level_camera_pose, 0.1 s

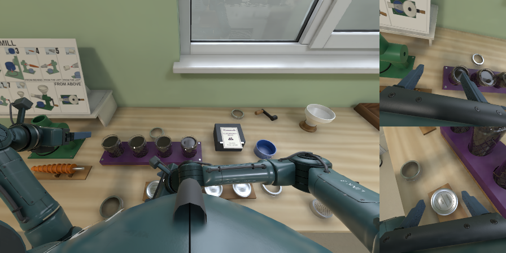R -122 517 191, -60 78 17, 27 0 96, 86. L -396 378 320, 8 72 69, 99 -1 -11, 86. Base. Head 0 47. Camera 563, 0 73 68, 100 0 0
R470629298440578517527500596086 L401594330508572569599499489086 B500500500 E500500

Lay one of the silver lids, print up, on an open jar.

R468632298440578517527500596086 L401595330 E501500
